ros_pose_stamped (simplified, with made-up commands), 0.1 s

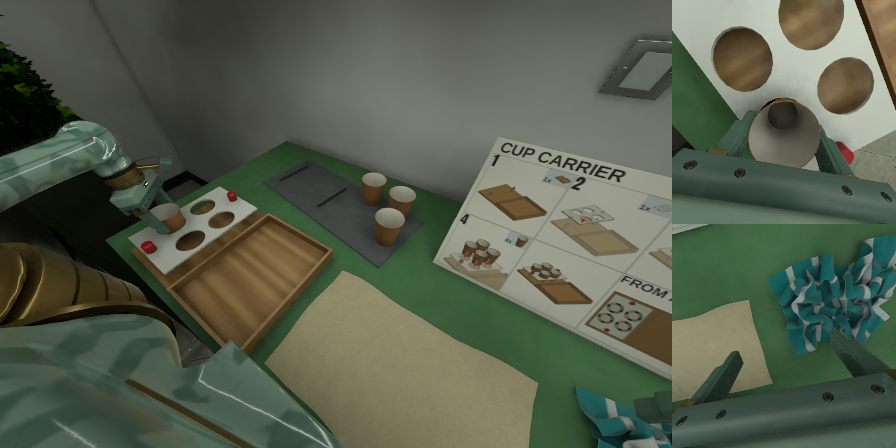R 381 -283 177, 0 0 -100, 0 -100 0, 110. L 264 646 79, 11 -10 -99, -71 -70 -1, 68. Base. Head 34 46. Camera 168 46 492, 57 39 -72, 56 -83 0
right_pose: {position: {x: 0.3806, y: -0.2833, z: 0.1766}, orientation: {x: 1.000, y: 0.000, z: 0.000, w: 0.000}}
right_gripper: {position: 0.1100}
left_pose: {position: {x: 0.2644, y: 0.6461, z: 0.0794}, orientation: {x: 0.920, y: -0.384, z: 0.072, w: 0.026}}
left_gripper: {position: 0.0683}
base: {forward: 0.0000, left: 0.0000, turn_left: 0.000}
head: {pan: 0.600, tilt: 0.801}

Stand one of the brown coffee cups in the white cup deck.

right_pose: {position: {x: 0.3803, y: -0.2833, z: 0.1761}, orientation: {x: 1.000, y: 0.000, z: 0.000, w: 0.000}}
left_pose: {position: {x: 0.2635, y: 0.6457, z: 0.0756}, orientation: {x: 0.920, y: -0.384, z: 0.072, w: 0.025}}
left_gripper: {position: 0.0667}
base: {forward: 0.0000, left: -0.0001, turn_left: 0.000}
